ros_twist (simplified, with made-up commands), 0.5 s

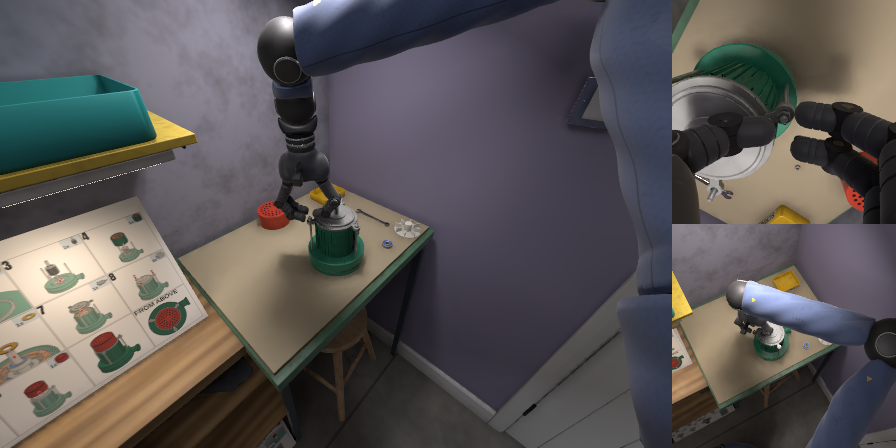R 680 -30 162, 1 -5 -100, 27 96 -4, 13, tips 0 -18 159, 15 17 160, -15 16 160. Base. Head -8 36. Camera 142 -16 534, 80 -12 -59, -15 -99 0

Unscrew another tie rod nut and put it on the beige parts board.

twist: {linear: {x: -0.007, y: -0.008, z: 0.000}, angular: {x: 0.00, y: -0.08, z: -1.54}}
gripper: {position: 0.012}
thumb: {thumb_x: 0.000, thumb_y: 0.000, thumb_z: 0.000}
index: {index_x: 0.000, index_y: 0.000, index_z: 0.000}
middle: {middle_x: 0.000, middle_y: 0.000, middle_z: 0.000}
cmd_vel: {linear: {x: 0.000, y: 0.000}, angular: {z: 0.000}}
head: {pan: 0.00, tilt: 0.00}
